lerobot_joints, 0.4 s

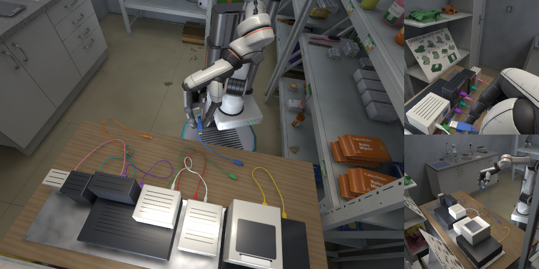R joints 26 -12 90 -58 81 68, 490 -327 324, 48 -15 -86, -24 -97 3, 1, tips 21 49 176, 23 81 178, 9 64 89, -14 61 79, -31 59 72. Torso joints 284. Base. Camera 854 -434 810, -54 18 -82, 24 97 5
{"j1.pos": 25.9, "j2.pos": -12.0, "j3.pos": 89.5, "j4.pos": -57.6, "j5.pos": 81.3, "j6.pos": 67.6, "grip.pos": 1, "thumb_x.pos": 21.0, "thumb_y.pos": 49.4, "thumb_z.pos": 175.9, "index_x.pos": 23.4, "index_y.pos": 80.5, "index_z.pos": 178.3, "middle_x.pos": 9.3, "middle_y.pos": 63.7, "middle_z.pos": 89.1, "ring_x.pos": -14.3, "ring_y.pos": 60.9, "ring_z.pos": 79.5, "little_x.pos": -31.2, "little_y.pos": 59.1, "little_z.pos": 72.2, "t1.pos": 284.2, "forward.pos": 0.0, "left.pos": 0.0, "turn_left.pos": 0.0}

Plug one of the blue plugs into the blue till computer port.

{"j1.pos": 30.6, "j2.pos": -6.2, "j3.pos": 90.9, "j4.pos": -60.3, "j5.pos": 76.8, "j6.pos": 74.3, "grip.pos": 0, "thumb_x.pos": 24.2, "thumb_y.pos": 67.5, "thumb_z.pos": 169.9, "index_x.pos": 26.1, "index_y.pos": 61.9, "index_z.pos": 171.2, "middle_x.pos": 9.2, "middle_y.pos": 63.7, "middle_z.pos": 89.0, "ring_x.pos": -14.8, "ring_y.pos": 60.7, "ring_z.pos": 79.8, "little_x.pos": -30.6, "little_y.pos": 59.1, "little_z.pos": 72.3, "t1.pos": 284.1, "forward.pos": 0.0, "left.pos": -0.1, "turn_left.pos": 0.0}
